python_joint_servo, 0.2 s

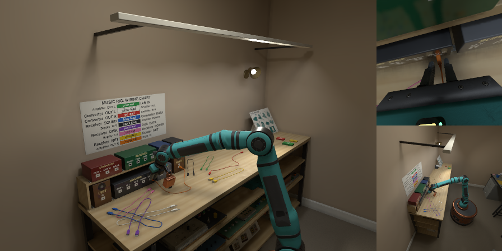R joints -11 13 96 -16 40 -150, 880 111 61, 54 -9 -84, -16 -99 0, 23. Camera -100 1122 733, 55 -80 -24, -82 -57 -1
arm.servo_j([-0.184, 0.221, 1.683, -0.285, 0.707, -2.624])
arm.gripper.move(0.023)

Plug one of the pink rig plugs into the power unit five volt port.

arm.servo_j([-0.225, 0.175, 1.676, -0.371, 0.808, -2.440])
arm.gripper.move(0.028)
